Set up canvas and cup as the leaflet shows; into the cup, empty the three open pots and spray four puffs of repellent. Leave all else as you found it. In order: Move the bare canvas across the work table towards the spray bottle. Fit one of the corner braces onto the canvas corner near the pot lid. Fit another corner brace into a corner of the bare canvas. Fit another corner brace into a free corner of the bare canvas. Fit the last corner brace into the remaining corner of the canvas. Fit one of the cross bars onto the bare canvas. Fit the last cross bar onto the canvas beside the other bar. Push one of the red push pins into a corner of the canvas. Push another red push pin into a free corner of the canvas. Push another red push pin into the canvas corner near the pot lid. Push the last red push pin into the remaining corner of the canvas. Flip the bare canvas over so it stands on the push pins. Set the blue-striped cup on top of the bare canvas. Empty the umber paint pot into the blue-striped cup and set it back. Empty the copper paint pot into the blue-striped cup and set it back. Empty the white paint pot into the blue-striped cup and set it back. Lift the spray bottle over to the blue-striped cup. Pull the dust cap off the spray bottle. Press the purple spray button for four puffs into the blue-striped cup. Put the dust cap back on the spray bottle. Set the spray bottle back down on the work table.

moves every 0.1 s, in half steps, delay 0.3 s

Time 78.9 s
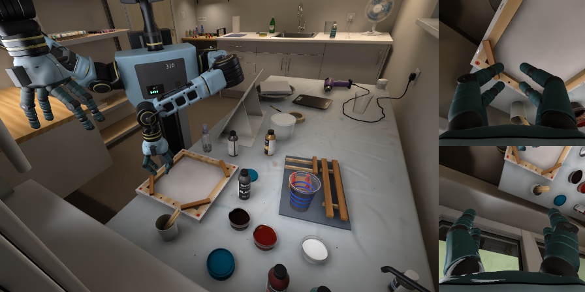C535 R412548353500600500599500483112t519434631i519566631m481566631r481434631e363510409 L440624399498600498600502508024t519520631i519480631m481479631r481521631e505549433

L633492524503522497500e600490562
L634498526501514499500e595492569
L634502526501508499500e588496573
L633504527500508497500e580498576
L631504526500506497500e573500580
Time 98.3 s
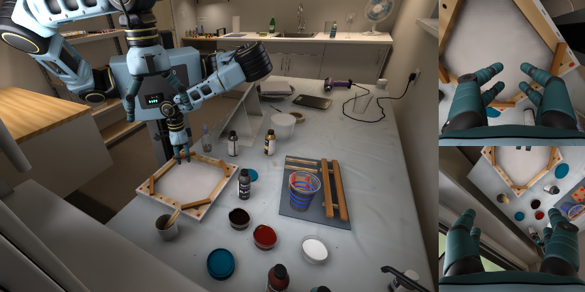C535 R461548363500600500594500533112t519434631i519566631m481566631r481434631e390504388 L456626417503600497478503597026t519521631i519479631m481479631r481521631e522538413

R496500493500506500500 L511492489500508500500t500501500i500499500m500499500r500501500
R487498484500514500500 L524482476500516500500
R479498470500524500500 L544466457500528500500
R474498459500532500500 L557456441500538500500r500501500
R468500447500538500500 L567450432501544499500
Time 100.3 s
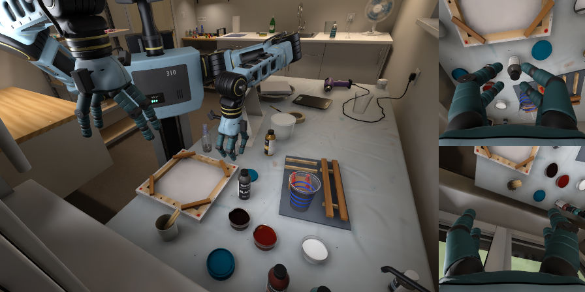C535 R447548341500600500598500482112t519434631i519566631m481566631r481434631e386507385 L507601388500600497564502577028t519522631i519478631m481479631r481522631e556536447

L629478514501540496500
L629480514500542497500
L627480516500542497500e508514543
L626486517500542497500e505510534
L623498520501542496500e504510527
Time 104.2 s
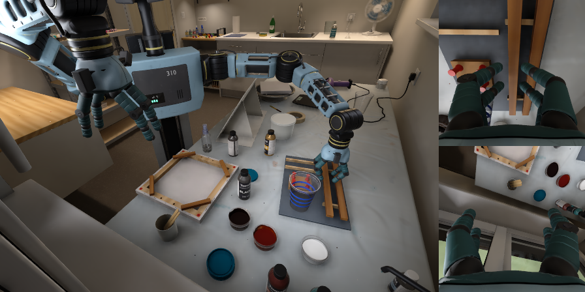C535 R448548340500600500598500482112t519434631i519566631m481566631r481434631e386507385 L589635388499600501594501467028t519522631i519478631m481479631r481522631e562555455

L497514500
hold
hold
hold
hold
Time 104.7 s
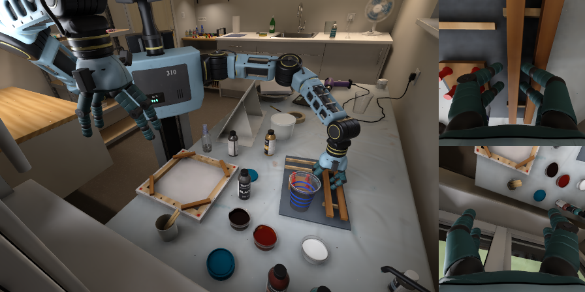C535 R448548341500600500598500482112t519434631i519566631m481566631r481434631e386507385 L589641387500600500594500467028t519522631i519478631m481479631r481522631e561557453

Lt500496500i500506500m500504500r500495500
hold
Lt500496500r500495500
Lt500496500i500506500m500504500r500495500
Lt500496500i500506500m500504500r500495500
Lt499500500i500501499m500504500r500499500
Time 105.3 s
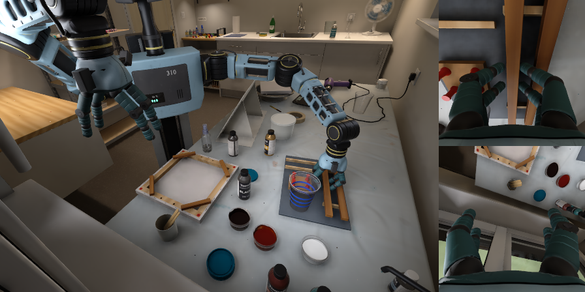C535 R448548341500600500598500482112t519434631i519566631m481566631r481434631e386507385 L589641387500600500594500467021t519519631i519482631m481481631r481519631e561557452

Lt500493497i500513494m500511496r500488495
Lt500477488i500534479m500532481r500466480
Lt500465478i500548460m500546462r500452460
Lt500464475i500549454m500548456r500451454
hold
hold
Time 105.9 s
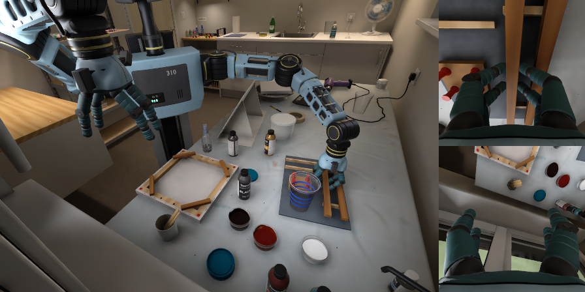C535 R448548341500600500598500482112t519434631i519566631m481566631r481434631e386507385 L589641387500600500594500467014t519516630i519485631m481485630r481515631e561557452

L497476503t500466477m500548456r500452455
L497450503i500549453
L496412501
L496388504500498500500
L490386507500490500500e505460523
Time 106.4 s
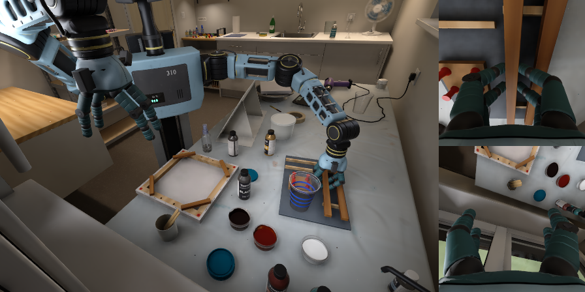C535 R448548341500600500598500482112t519434631i519566631m481566631r481434631e386507385 L588641387500600500594500467012t519514629i519486631m481485630r481514630e561557453

L484398513500478500500
L477420517500466500500
L474438519501456501500
L473452521501452501500
L470458521501450501500
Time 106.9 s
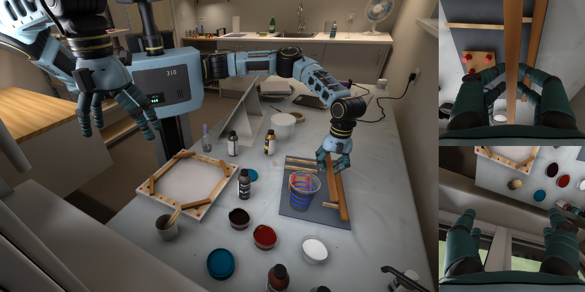C535 R448548341500600500598500482112t519434631i519566631m481566631r481434631e386507385 L588621387500600499596500471012t519514629i519486630m481485630r481514630e563550459

L469460522500450500500
L469460522500450500500
L469460522500452500500
L469462522499452501500
L469462522499452501500
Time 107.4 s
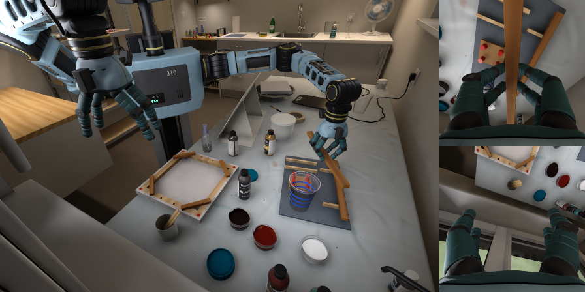C535 R448548341500600500598500482112t519434631i519566631m481566631r481434631e386507385 L582611391500600499600500504012t519514629i519486630m481485630r481514630e564547466

L470462524500450503500
L469462522501450501500e498490521
L464464521501450501500m500548455
L455468516500452500500
L443474513500452500500
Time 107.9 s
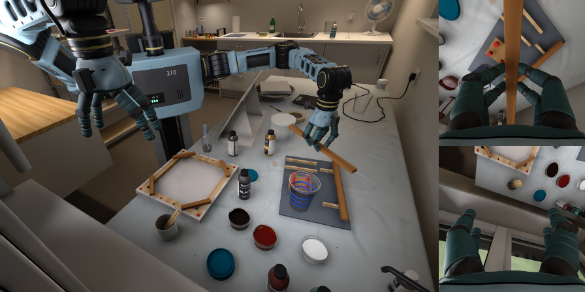C535 R448548341500600500598500482112t519434631i519566631m481566631r481434631e386507385 L576603396500600498592500538012t519514629i519486630m481485630r481514630e564547473

L426482508499452501500
L409488505499450501500
L393494499499450501500
L381500496500450503500
L376504493500450503500
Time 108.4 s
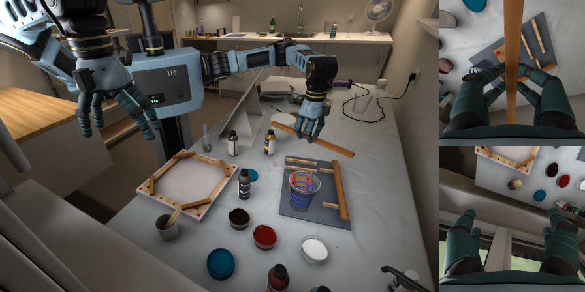C535 R448548341500600500598500482112t519434631i519566631m481566631r481434631e386508385 L567597399501600498573500568012t519514629i519486630m481485630r481514630e564546477

L373506493500450503500e496476459
L373504493499452501500
L373504493499452501500
L373506493500452503500
L371506491500450503500
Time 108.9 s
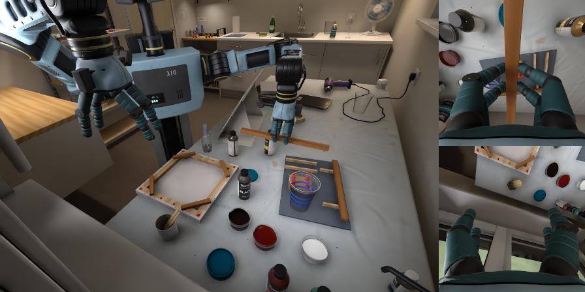C535 R448548341500600500598500482112t519434631i519566631m481566631r481434631e386508385 L544597398501600498544501590012t519514629i519486630m481485630r481514630e564545473

L371506491500450503500e477462422
L371506491499450501500t500466478m500548454e470462415
L371506494497452503500e460458413
L373506493497452503500
L373510493497452503500
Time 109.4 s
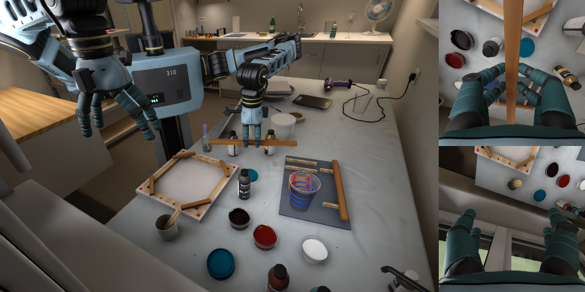C535 R448548341500600500598500482112t519434631i519566631m481566631r481434631e386507385 L518598397502600498510501599012t519514629i519486630m481485630r481514630e561538460

L377516491500450503500
L384526490500450503500
L395536490500450503500
L403544489497452503500e432496421
L408550489497452503500e427500426
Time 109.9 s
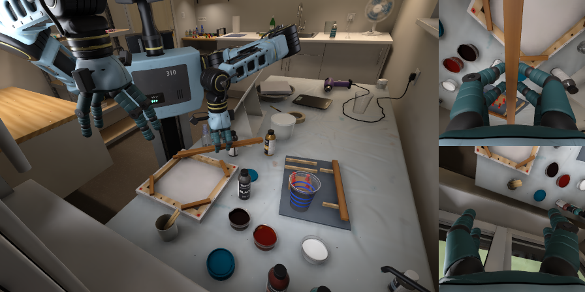C535 R448548341500600500598500482112t519434631i519566631m481566631r481434631e386507385 L493600395503600498475503597012t519514629i519486630m481485630r481514630e551530441

L410556488497452503500
L411558489497450503500
L412560488499450501500
L414558489499452501500
L420554489499456501500
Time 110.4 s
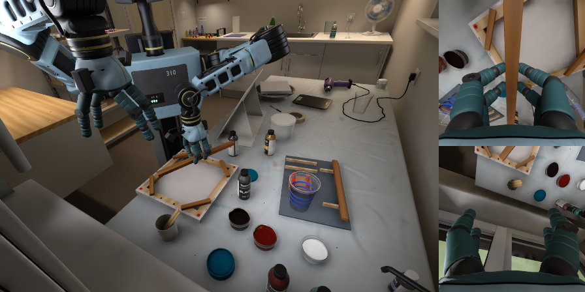C535 R447548340500600500598500482112t519434631i519566631m481566631r481434631e386507385 L473609393503600498443503582012t519514629i519486630m481485630r481514630e536529425

L429548491497462503500
L445536492497470503500
L462526495497478503500e461512483
L479514498t500467479m500548453r500452454
hold
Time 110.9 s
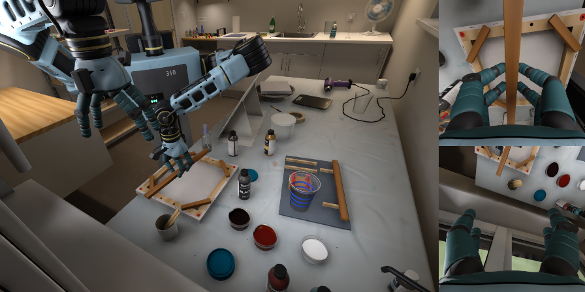C535 R447548340500600500598500482112t519434631i519566631m481566631r481434631e386507385 L456621390503600499419503559012t519514629i519486630m481485630r481514630e520534413

L496502501
L499500501
hold
hold
hold
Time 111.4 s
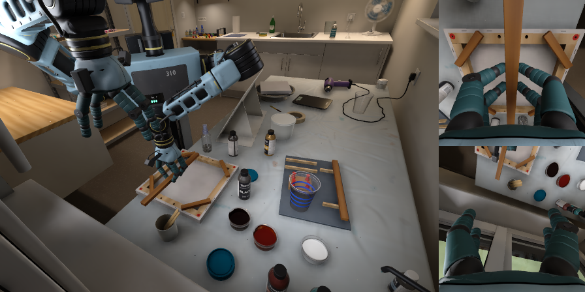C535 R447548340500600500598500482112t519434631i519566631m481566631r481434631e386508385 L451625389502600498414503551012t519514629i519486630m481485630r481514630e515536411

hold
L503500503
hold
L503500503
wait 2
L525514523501498499500
L552530544
L574544562501498499500
L577544565501498499500
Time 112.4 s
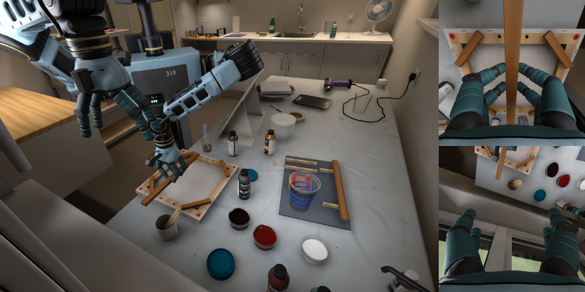C535 R447548340500600500598500482112t519434631i519566631m481566631r481434631e386508385 L451625390502600498414503551012t519514629i519486630m481485630r481514630e515536411

L564538555
L546528542503498497500e530502513
L527524524e513504504
L513524513e500506497
L503524506
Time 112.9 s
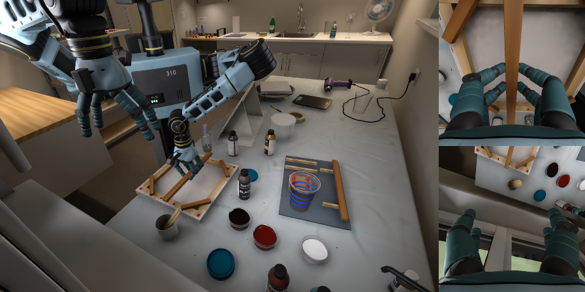C535 R448548341500600500598500482112t519434631i519566631m481566631r481434631e386508385 L465633400503600499413503550012t519514629i519486630m481485630r481514630e525537414

L500522503
L499520501
L500518500
L501518501
L501518501
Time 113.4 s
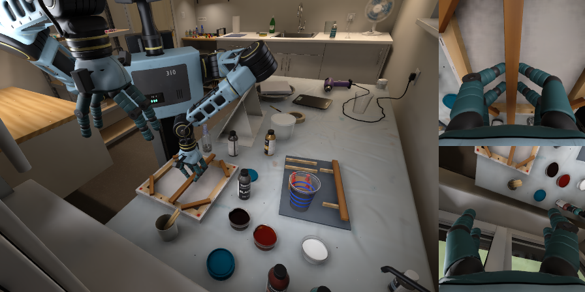C535 R447548340500600500598500482112t519434631i519566631m481566631r481434631e386507385 L467638402504600500413503549012t519514629i519486630m481485630r481514630e526538414

L500512503
hold
hold
Lt499467480m500548452
hold
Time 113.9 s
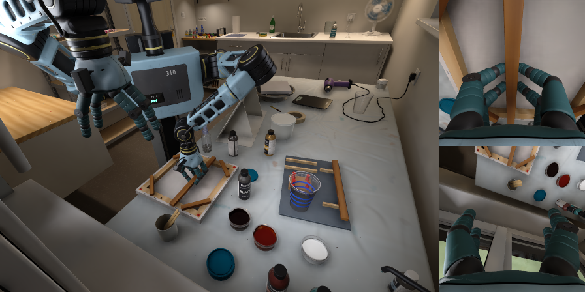C535 R447548340500600500598500482112t519434631i519566631m481566631r481434631e386507385 L467642402504600500413504549012t519514629i519486630m481485630r481514630e525541413

hold
L500508503
L500514503
L500518503
L500520503
Lt500466476m500548456r500452455
L501518501
L501512501
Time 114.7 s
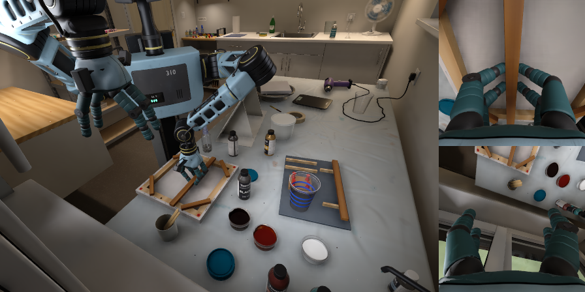C535 R447548341500600500598500482112t519434631i519566631m481566631r481434631e386507385 L467642402504600500413504549012t518514629i519486630m481485630r481514630e525541413

L501504501
L501498501
L501494501
L500490503
L500488503
hold
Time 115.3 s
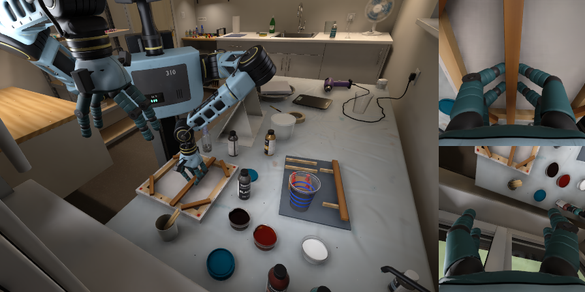C535 R447548340500600500598500482112t519434631i519566631m481566631r481434631e386507385 L467642402504600500413504549012t518514629i519486630m481485630r481514630e525541413

L499492501
hold
hold
hold
hold
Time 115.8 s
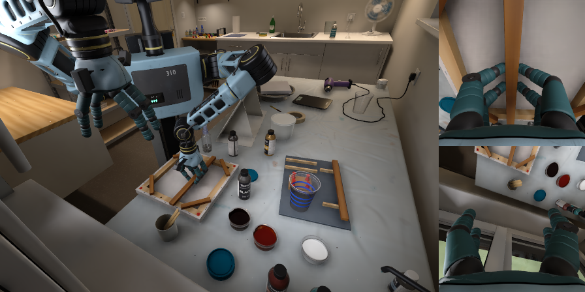C535 R447548340500600500598500482112t519434631i519566631m481566631r481434631e386507385 L467641402504600500413504549012t518514629i519486630m481485630r481514630e525541413

L500502503t500481491i500531482m500530483r500470483
L500508503t500499500i500499500m500501500r500501500
Lt500502500i500498500m500498500r500502500
Lt500504500i500496500m500496500r500504500
hold
L500496503
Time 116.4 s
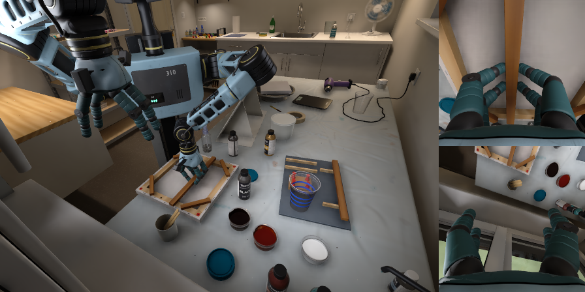C535 R447548340500600500598500482112t519434631i519566631m481566631r481434631e386507385 L467642402504600500413504549015t518516629i519484631m481484631r481515631e525541413

L500478503t500500499i500496500m500498500r500503500e503484506
L501454501t500502501m500497500r500504500e510468513
L506426500500504500500t500503501i500496500e521454524
L511408497500510500500t500503502e531448534
L521412496500522500500t500502501m500498500r500502500
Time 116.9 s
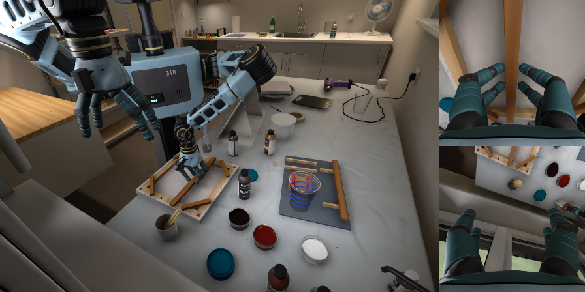C535 R447548340500600500598500482112t519434631i519566631m481566631r481434631e386507385 L467640402504600500413503549023t518519629i519480631m481480631r481519631e525541413

L530426493500534500500
L535442491501544499500t500501500
L540450489503548500500
L540454489501548499500
L541456491503548500500
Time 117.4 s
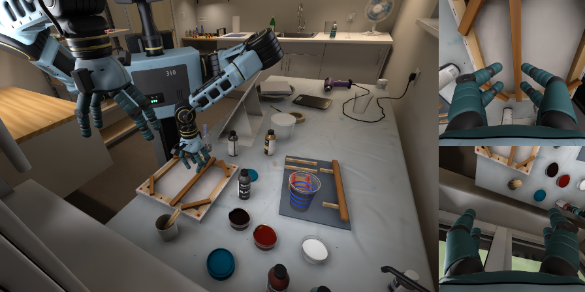C535 R447548341500600500598500482112t519434631i519566631m481566631r481434631e386507385 L471624401504600499420504560029t518522631i519477631m481477631r481523631e531531420

L543456489501548499500
L543456489501548499500e532488539
L543456489500548500500
L543456489500548500500
L543458489500548500500
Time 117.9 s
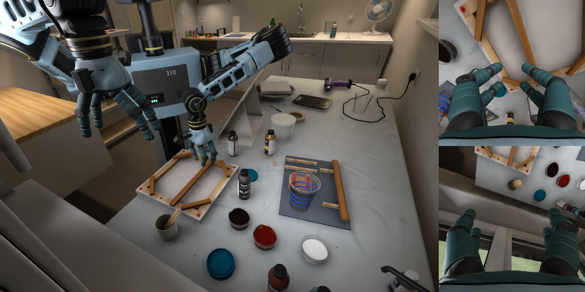C535 R447548340500600500598500482112t519434631i519566631m481566631r481434631e386507385 L479614399503600499446503584030t518523631i519477631m481477631r481523631e540529428

L543458489501548499500
L548462489501550499500
L554466489501550499500
L567476491501548499500
L579482492501548499500e535516553
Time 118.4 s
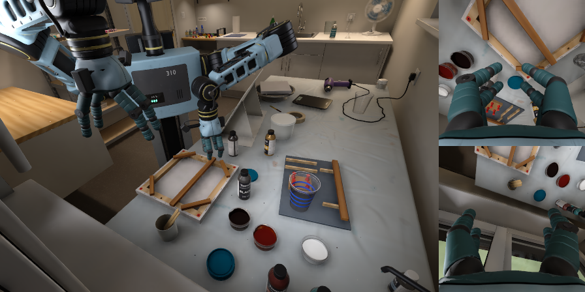C535 R448548340500600500598500482112t519434631i519566631m481566631r481434631e386507385 L489604396503600498481502598030t518523631i519477631m481477631r481523631e548528438

L596492493501548499500e539524560
L609500494501548499500e539528566
L616506496500548500500e535536564
L619508496501548499500e530534563
L619508496500548497500e525532557
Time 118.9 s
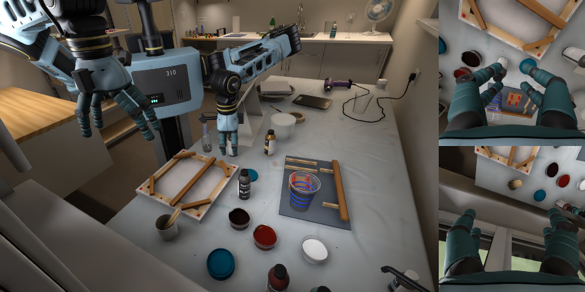C535 R447548340500600500598500482112t519434631i519566631m481566631r481434631e386507385 L504601394502600498512501599030t518523631i519477631m481477631r481523631e554531447

L619508496500548497500e519530551
L619510496500548497500e515526544
L620510494501550499500
L620510494501550499500
L620510494501548499500
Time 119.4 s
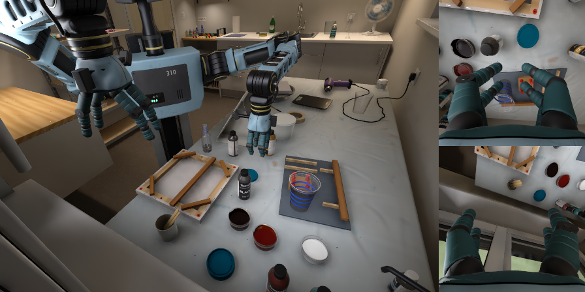C535 R448548341500600500598500482112t519434631i519566631m481566631r481434631e386507385 L529603392501600498545501589030t518523631i519477631m481477631r481523631e561538461

L619510496500548497500
L620508494500548497500
L620508494500548497500
L620508494500548497500e499500487
L616510499500548497500
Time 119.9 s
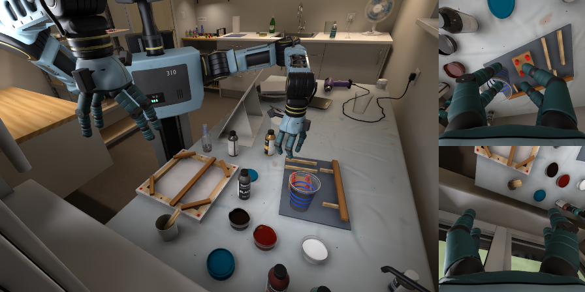C535 R448548341500600500598500482112t519434631i519566631m481566631r481434631e386507385 L554605391500600499573501568030t518523631i519477631m481477631r481523631e563543467

L612512500500548497500
L600516505500548497500
L588520512500548497500
L573524521500550497500
L563526525500550497500
